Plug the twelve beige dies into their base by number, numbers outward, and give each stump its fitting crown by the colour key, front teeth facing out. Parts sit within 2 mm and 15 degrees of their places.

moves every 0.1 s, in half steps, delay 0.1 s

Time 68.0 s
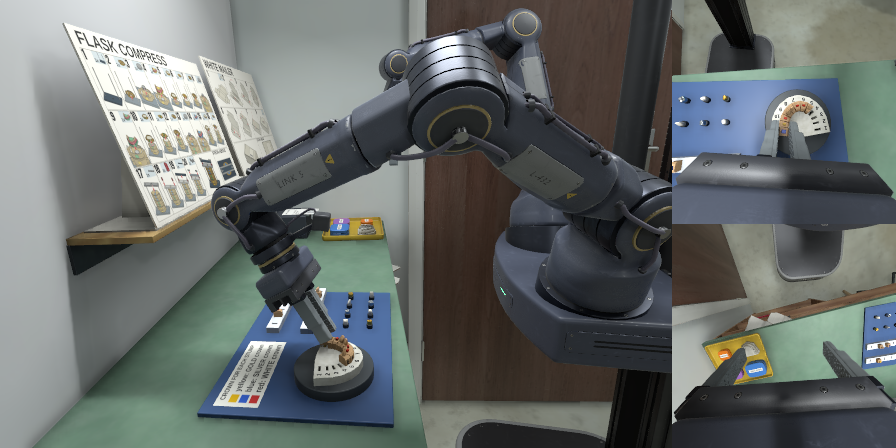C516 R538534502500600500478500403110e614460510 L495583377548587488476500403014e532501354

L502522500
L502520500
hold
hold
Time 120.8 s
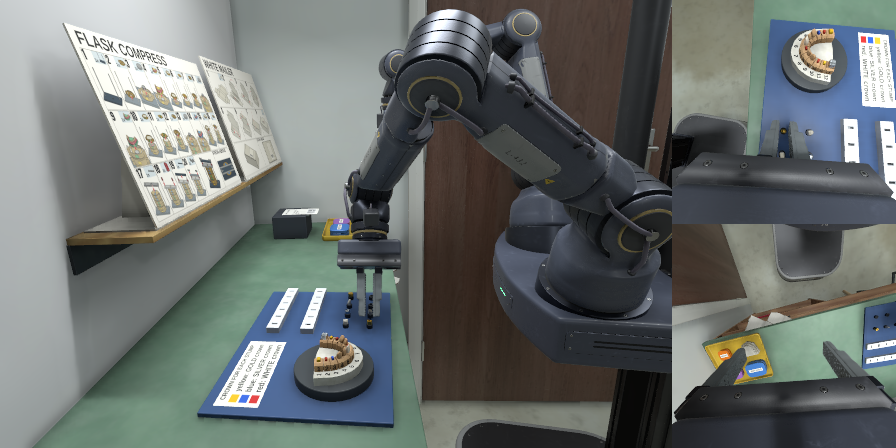C516 R538534502500600500478500403110e614461510 L511588399493586450401500513013e533492367

L502512498500496500500
L502508500
hold
hold
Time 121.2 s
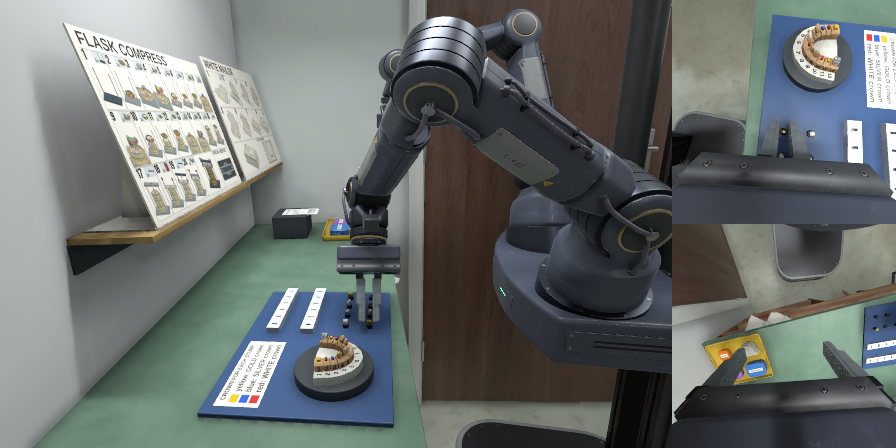C516 R538534502500600500478500403110e614461510 L511590399495586450401500511013e532493367

L502498498500500500487
hold
hold
hold
hold
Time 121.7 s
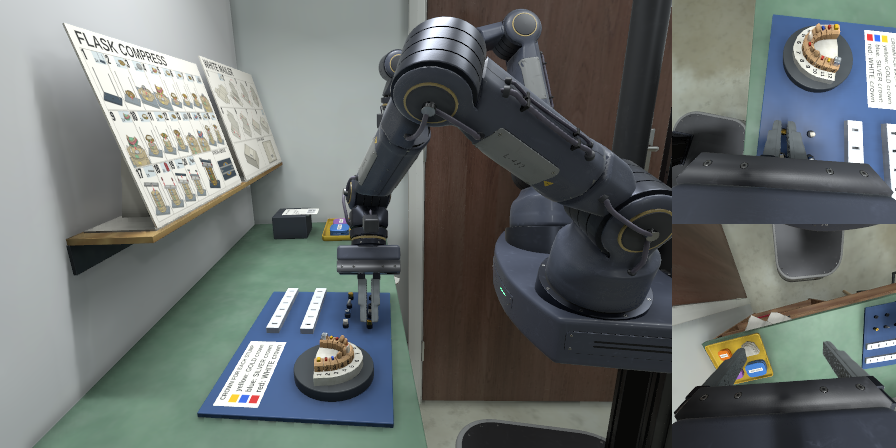C516 R538534502500600500478500403110e614461510 L511590399495586450401500511008e532493367

hold
hold
L502494500
L502490500
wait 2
L502490500501500520500
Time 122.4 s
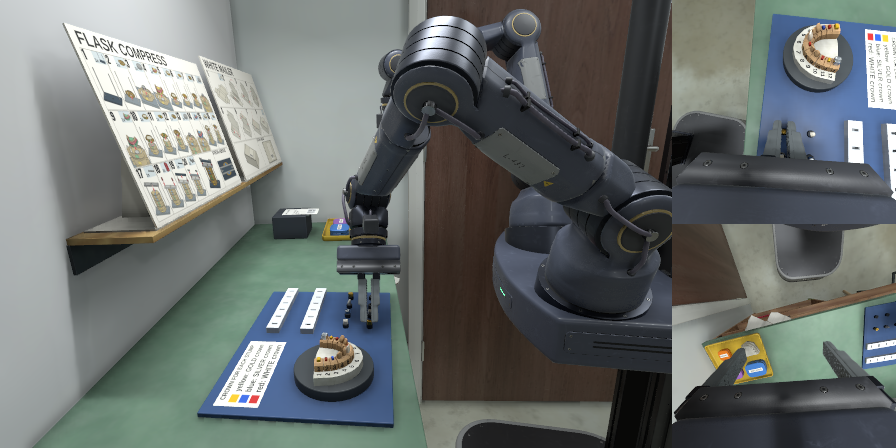C516 R538534502500600500478500403110e614461510 L511590399495587451401500511008e532493367

L502492500504500534500e514480499
L502492500501500510500
L500492500497500474500
L500492500494500456500
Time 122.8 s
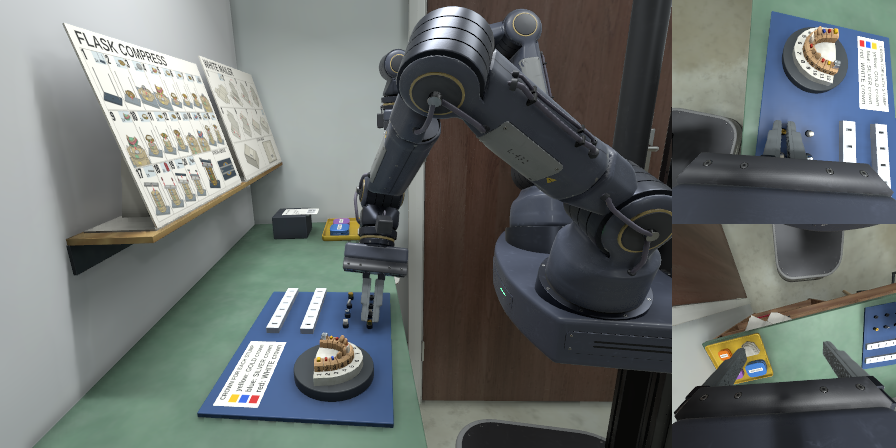C516 R538534502500600500478500403110e615461511 L511590399488587452401492511008e533491367

L500494500494500460500
L500494500497500490500
L502494500501500526500
L502494500504500544500e522470497
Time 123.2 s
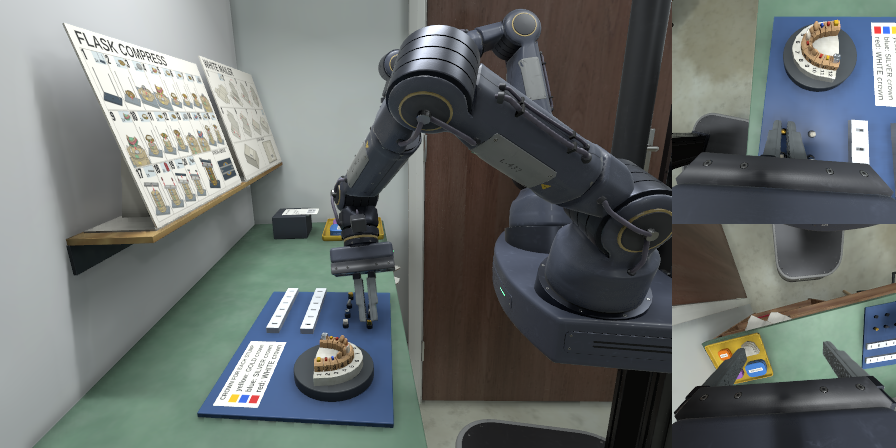C516 R538534502500600500478500403110e615460510 L511590399502586450401508511008e530495367

L502494500504500542500
L502494500500500508500
L500494500497500474500
L500496500495498454500
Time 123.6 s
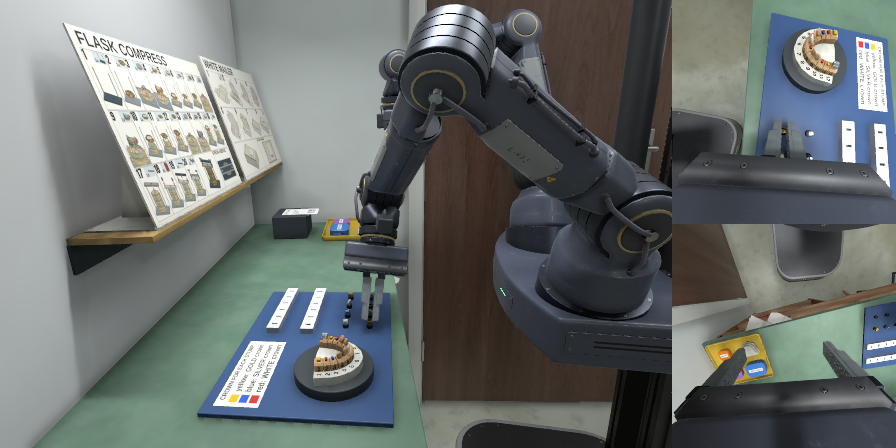C516 R538534502500600500478500403110e614461510 L511589399487586451401491511007e534491367

L500496500496500458500
L500494500498500492500
L504498498501500522500e510486495
L504498500503500522500
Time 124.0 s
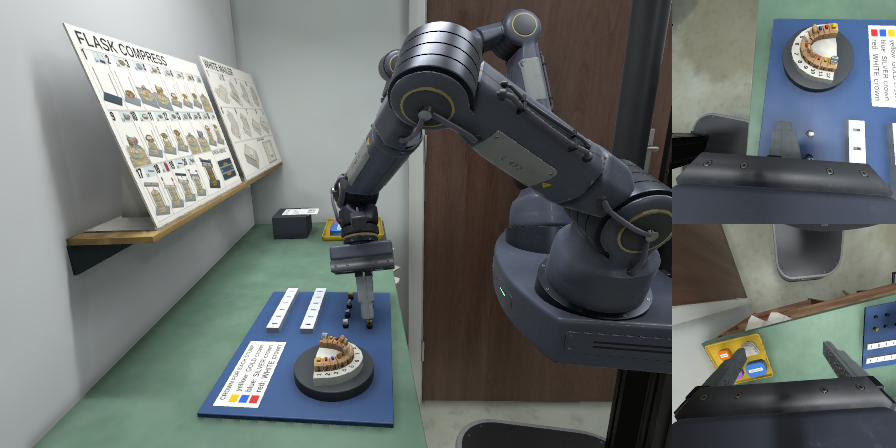C516 R538534502500600500478500403110e614461510 L511589399501586449401507510000e531494368

hold
L502500500
L502498500500500500500
hold
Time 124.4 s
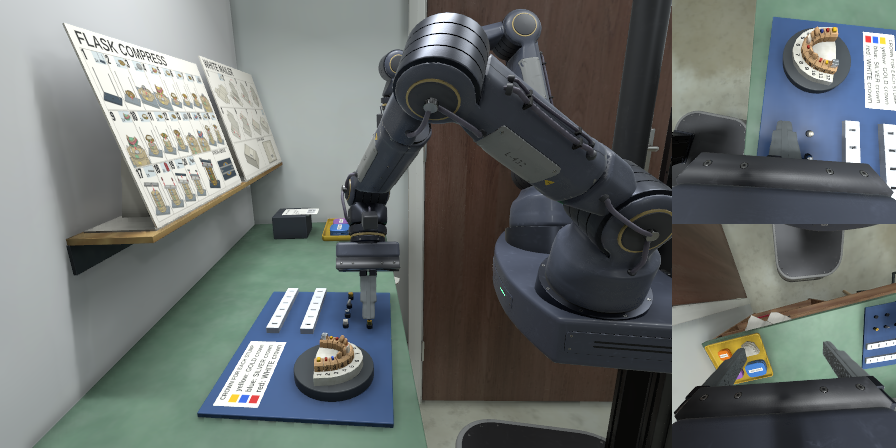C516 R538534502500600500478500403110e614461510 L511589399495587450401501511000e532493367

hold
L502496498
L502494498500500502515
L502494500
hold
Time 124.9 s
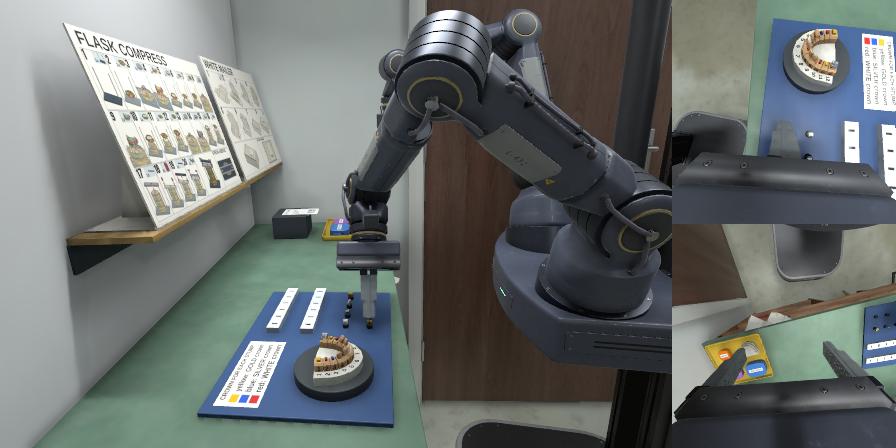C516 R538534502500600500478500403110e614461510 L511588399495587450401500511000e533492367

hold
L502498500
hold
hold
hold
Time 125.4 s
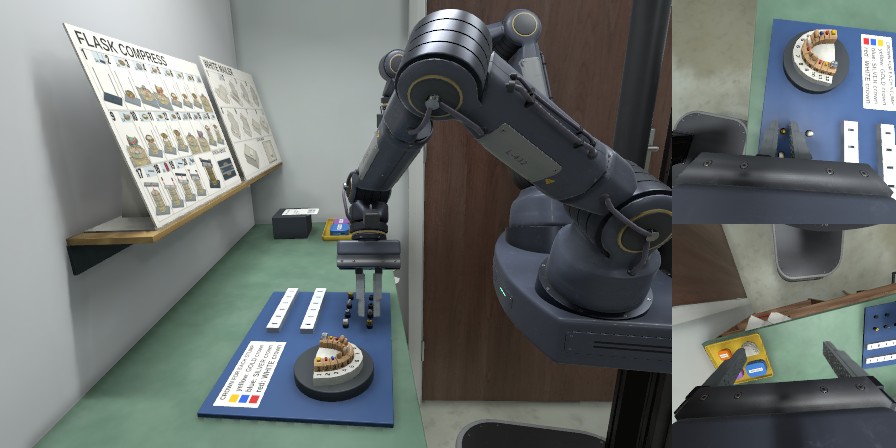C516 R538534502500600500478500403110e614461510 L511588399494587450401500511015e533492367

hold
L502506500500502500500
L502512500
L502512498
L502508498
L502504500
